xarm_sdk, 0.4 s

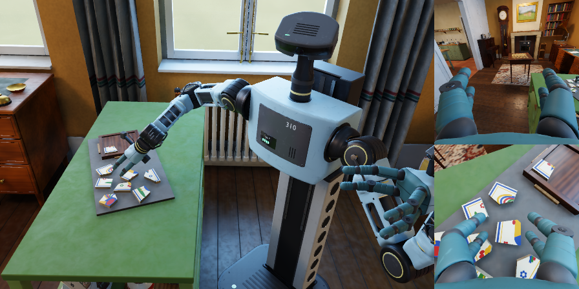R 396 -505 842, 25 -57 -78, -91 -41 0, 67, tips 19 -41 131, 19 42 131, -19 42 131, -19 -42 131. L 361 372 1241, 85 -52 -7, -52 -85 -7, 112, tips 19 66 131, 19 -66 131, -19 -66 131, -19 66 131. Base. Camera 872 533 1644, -57 -62 -54, -75 67 2
right.set_servo_cartesian([395.7, -504.6, 841.7, 180.0, -38.9, -66.1])
right.set_gripper_position(510)
right.move_thumb(18.6, -41.5, 131.1)
right.move_index(18.6, 41.7, 131.3)
right.move_middle(-18.6, 41.7, 131.3)
right.move_ring(-18.6, -41.9, 131.3)
left.set_servo_cartesian([360.9, 372.3, 1241.1, -137.2, -84.5, -74.2])
left.set_gripper_position(850)
left.move_thumb(18.6, 66.1, 131.0)
left.move_index(18.6, -66.1, 131.0)
left.move_middle(-18.6, -66.1, 131.0)
left.move_ring(-18.6, 66.2, 131.0)
base.move(0.0, 0.0, 0.0)

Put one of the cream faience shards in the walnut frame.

right.set_servo_cartesian([394.7, -513.2, 808.1, 179.3, -39.0, -65.7])
right.set_gripper_position(514)
right.move_thumb(18.6, -41.7, 131.1)
right.move_index(18.6, 42.3, 131.2)
right.move_middle(-18.6, 42.3, 131.2)
right.move_ring(-18.6, -42.2, 131.3)
left.set_servo_cartesian([361.1, 372.2, 1241.0, -137.1, -84.4, -74.4])
